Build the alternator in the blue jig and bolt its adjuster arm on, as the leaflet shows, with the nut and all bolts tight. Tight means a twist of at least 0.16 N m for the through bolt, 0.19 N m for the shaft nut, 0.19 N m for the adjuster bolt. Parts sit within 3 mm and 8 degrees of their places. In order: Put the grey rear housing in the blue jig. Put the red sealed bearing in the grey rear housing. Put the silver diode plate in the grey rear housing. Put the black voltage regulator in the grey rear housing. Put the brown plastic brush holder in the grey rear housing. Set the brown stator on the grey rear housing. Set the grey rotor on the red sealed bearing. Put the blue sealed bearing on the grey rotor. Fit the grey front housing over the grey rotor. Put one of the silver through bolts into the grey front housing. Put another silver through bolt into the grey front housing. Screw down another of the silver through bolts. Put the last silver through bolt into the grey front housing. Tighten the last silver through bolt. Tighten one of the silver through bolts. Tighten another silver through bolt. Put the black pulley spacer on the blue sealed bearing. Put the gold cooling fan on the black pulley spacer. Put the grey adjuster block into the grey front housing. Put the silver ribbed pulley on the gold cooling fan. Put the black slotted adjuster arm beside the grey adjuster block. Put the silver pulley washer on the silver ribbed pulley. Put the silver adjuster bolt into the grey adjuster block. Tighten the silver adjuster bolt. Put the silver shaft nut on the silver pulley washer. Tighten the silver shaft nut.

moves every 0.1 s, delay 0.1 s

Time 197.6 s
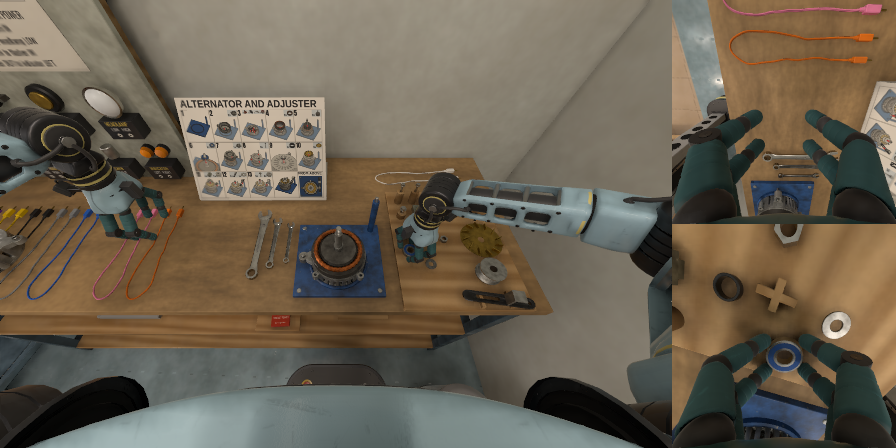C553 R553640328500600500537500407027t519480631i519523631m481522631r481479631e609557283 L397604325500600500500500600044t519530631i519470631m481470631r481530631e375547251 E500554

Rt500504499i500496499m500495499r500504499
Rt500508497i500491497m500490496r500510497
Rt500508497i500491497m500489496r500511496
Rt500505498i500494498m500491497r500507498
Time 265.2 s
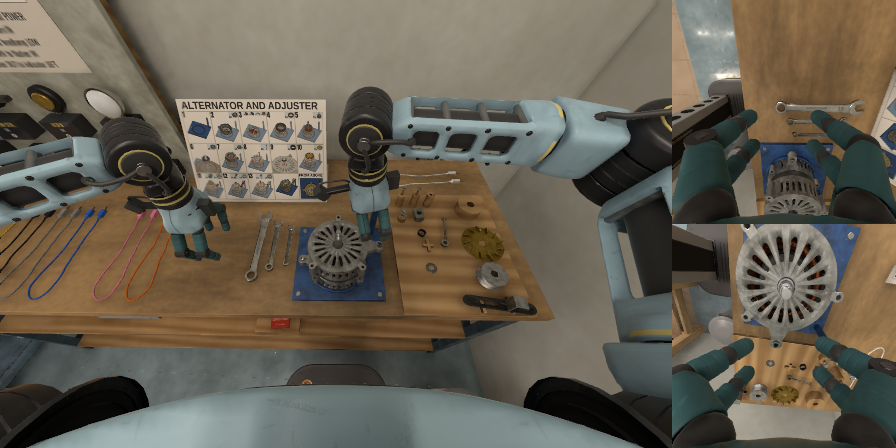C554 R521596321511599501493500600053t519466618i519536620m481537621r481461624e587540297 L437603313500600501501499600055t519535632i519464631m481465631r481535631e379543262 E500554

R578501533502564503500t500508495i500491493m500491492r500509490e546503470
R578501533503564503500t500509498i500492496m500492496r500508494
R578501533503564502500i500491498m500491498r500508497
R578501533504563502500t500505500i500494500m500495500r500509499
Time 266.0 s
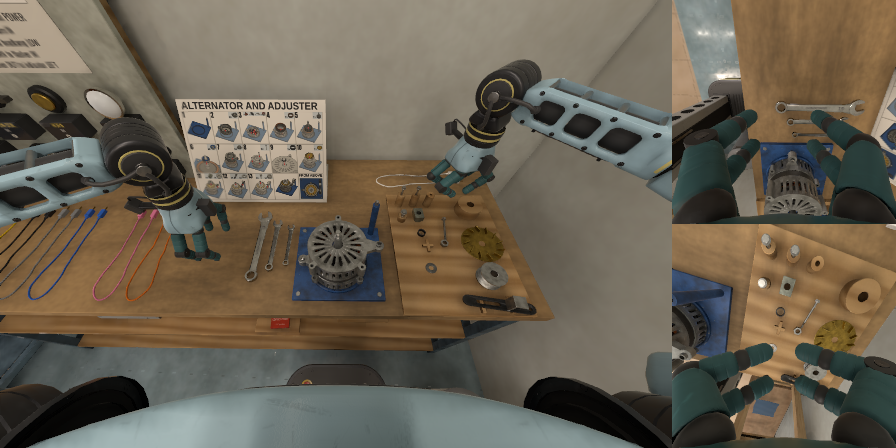C553 R570598343500600497598501520018t519483609i519517609m481518609r481482610e611543279 L436603313500600501501499600055t519535632i519464631m481465631r481535631e379543262 E500554

R528527511502524499500r500502500
R514538506i500500501e499510502
R506546502e498511503
R502550500
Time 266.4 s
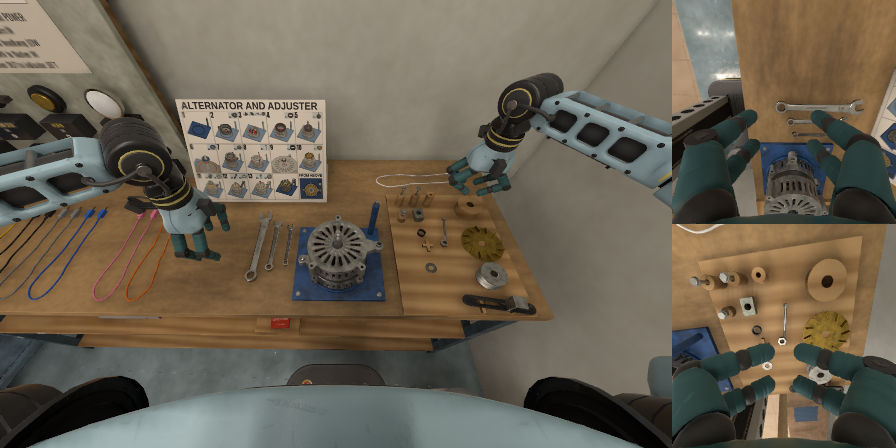C553 R582605348499600499599500486016t519484609i519516609m481516609r481484609e613546278 L436603313500600501501499600055t519535632i519464631m481465631r481535631e379543262 E500554

R500551499
R499551499
R499550499
R499548499
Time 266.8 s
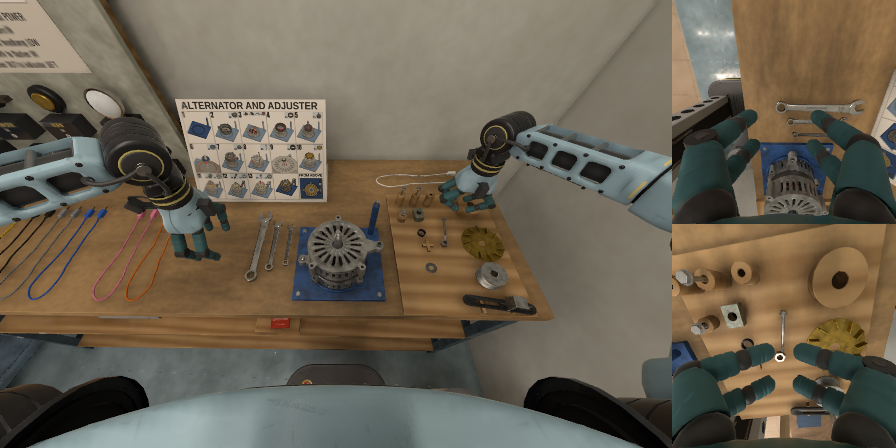C553 R583622348500600499599500484015t519484609i519516609m481516609r481484609e612551279 L436603313500600501501499600055t519535632i519464631m481465631r481535631e379543262 E500554

R500541499
R500530499
R500519498
hold
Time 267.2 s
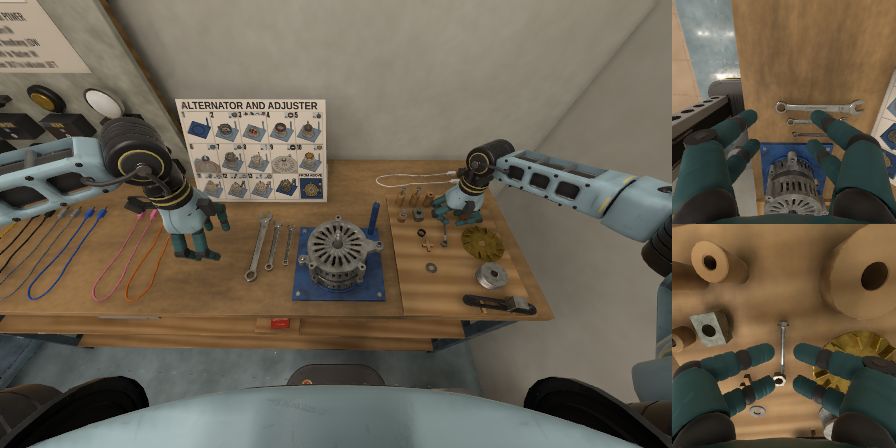C554 R583636348500600499599500484015t519484609i519516609m481516609r481484609e610556281 L436603313500600501501499600055t519535632i519464631m481465631r481535631e379543262 E500554

R499503499501500500500
hold
hold
hold
hold
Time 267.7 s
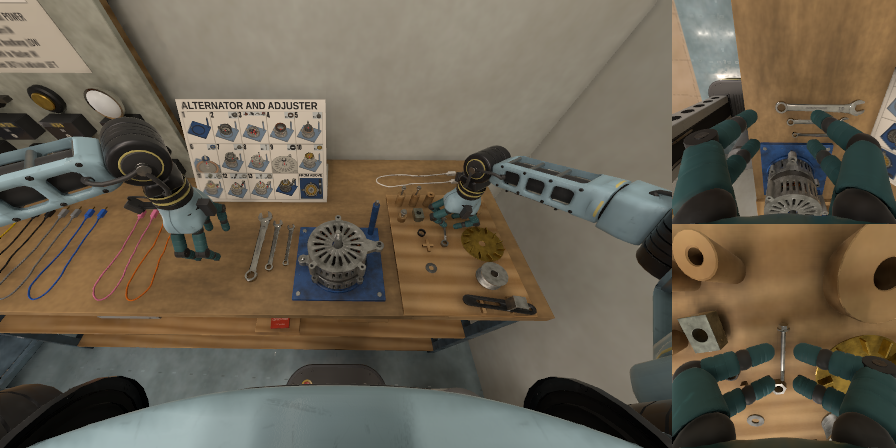C554 R583639348500600500599500484015t519484609i519516609m481516609r481484609e610557281 L436603313500600501501499600055t519535632i519464631m481465631r481535631e379543262 E500554

hold
R500501499
R500504499
R500508499
R499511499500501500500
R499512499
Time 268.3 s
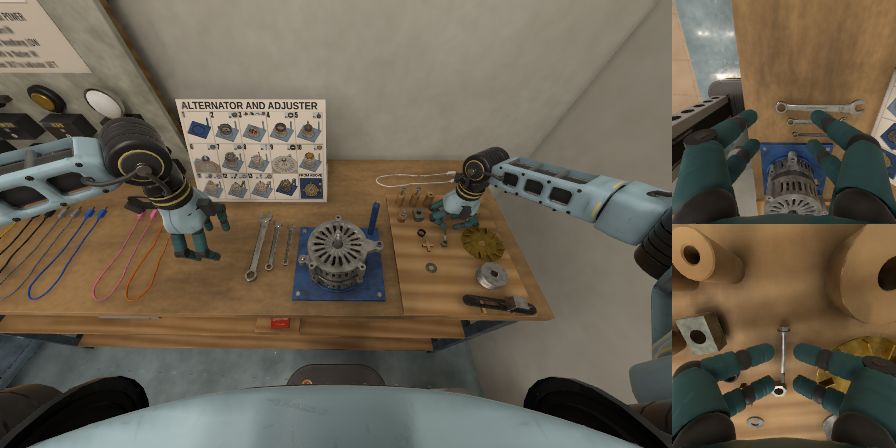C553 R583640348500600500599500484015t519484609i519516609m481516609r481484609e609558282 L436603313500600501501499600055t519535632i519464631m481465631r481535631e379543262 E500554

R500511499
R500509499
R500507499
R500506499
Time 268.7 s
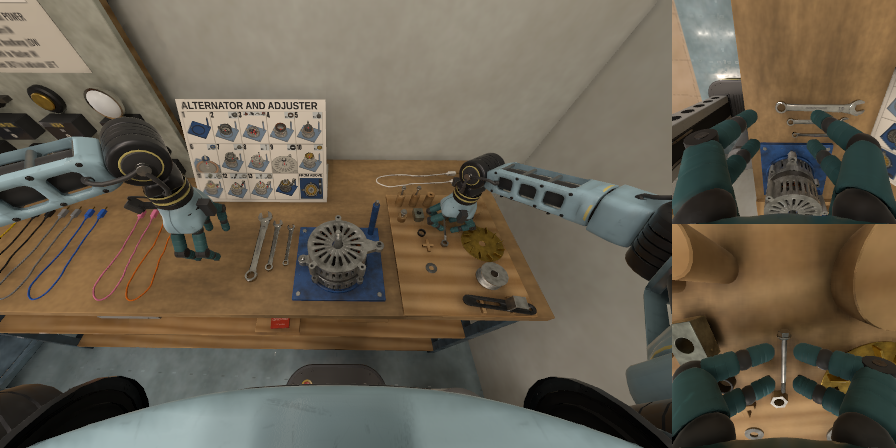C554 R583644348500600500599500484015t519484609i519516609m481516609r481484609e608559282 L436603313500600501501499600055t519535632i519464631m481465631r481535631e379543262 E500554

R500506499
R500505499
R500504499
hold
